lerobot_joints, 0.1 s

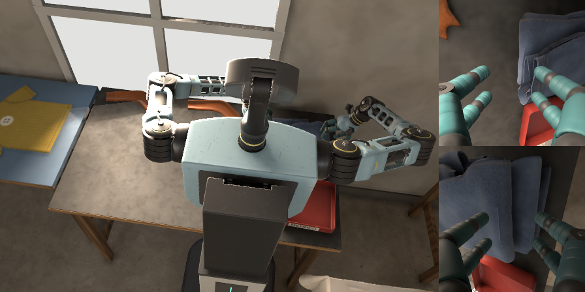R joints 66 66 -93 79 -65 60 -90, 468 -333 854, 0 45 -89, 0 -89 -45, 53, tips 19 -35 131, 19 34 131, -19 35 131, -19 -35 131. L joints 74 20 -98 85 -95 54 -25, 464 -47 884, 1 -39 -92, 0 -92 39, 52, tips 19 34 131, 19 -34 131, -19 -34 131, -19 34 131. Torso joints 761. Base. Camera -480 28 2048, 57 5 -82, 13 -99 2
{"right_j1.pos": 65.8, "right_j2.pos": 65.6, "right_j3.pos": -93.2, "right_j4.pos": 78.9, "right_j5.pos": -65.3, "right_j6.pos": 59.6, "right_j7.pos": -89.8, "right_grip.pos": 47, "right_thumb_x.pos": 18.6, "right_thumb_y.pos": -34.6, "right_thumb_z.pos": 131.1, "right_index_x.pos": 18.6, "right_index_y.pos": 34.5, "right_index_z.pos": 131.2, "right_middle_x.pos": -18.6, "right_middle_y.pos": 34.5, "right_middle_z.pos": 130.8, "right_ring_x.pos": -18.6, "right_ring_y.pos": -34.5, "right_ring_z.pos": 130.8, "left_j1.pos": 73.9, "left_j2.pos": 19.6, "left_j3.pos": -98.1, "left_j4.pos": 85.1, "left_j5.pos": -95.0, "left_j6.pos": 54.3, "left_j7.pos": -25.5, "left_grip.pos": 46, "left_thumb_x.pos": 18.7, "left_thumb_y.pos": 33.9, "left_thumb_z.pos": 130.9, "left_index_x.pos": 18.6, "left_index_y.pos": -33.8, "left_index_z.pos": 131.2, "left_middle_x.pos": -18.6, "left_middle_y.pos": -34.0, "left_middle_z.pos": 131.1, "left_ring_x.pos": -18.6, "left_ring_y.pos": 34.1, "left_ring_z.pos": 131.0, "t1.pos": 761.2, "forward.pos": 0.0, "left.pos": 0.0, "turn_left.pos": 0.0}

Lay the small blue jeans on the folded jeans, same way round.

{"right_j1.pos": 65.7, "right_j2.pos": 64.9, "right_j3.pos": -93.4, "right_j4.pos": 80.4, "right_j5.pos": -66.1, "right_j6.pos": 58.5, "right_j7.pos": -87.7, "right_grip.pos": 48, "right_thumb_x.pos": 18.6, "right_thumb_y.pos": -34.4, "right_thumb_z.pos": 131.0, "right_index_x.pos": 18.6, "right_index_y.pos": 34.3, "right_index_z.pos": 131.2, "right_middle_x.pos": -18.6, "right_middle_y.pos": 34.2, "right_middle_z.pos": 130.8, "right_ring_x.pos": -18.6, "right_ring_y.pos": -34.4, "right_ring_z.pos": 130.8, "left_j1.pos": 77.6, "left_j2.pos": 20.8, "left_j3.pos": -99.9, "left_j4.pos": 87.3, "left_j5.pos": -93.9, "left_j6.pos": 58.4, "left_j7.pos": -24.0, "left_grip.pos": 47, "left_thumb_x.pos": 18.7, "left_thumb_y.pos": 33.9, "left_thumb_z.pos": 130.8, "left_index_x.pos": 18.6, "left_index_y.pos": -34.0, "left_index_z.pos": 131.0, "left_middle_x.pos": -18.6, "left_middle_y.pos": -34.1, "left_middle_z.pos": 130.7, "left_ring_x.pos": -18.6, "left_ring_y.pos": 34.0, "left_ring_z.pos": 130.9, "t1.pos": 761.0, "forward.pos": -0.1, "left.pos": 0.1, "turn_left.pos": 0.0}
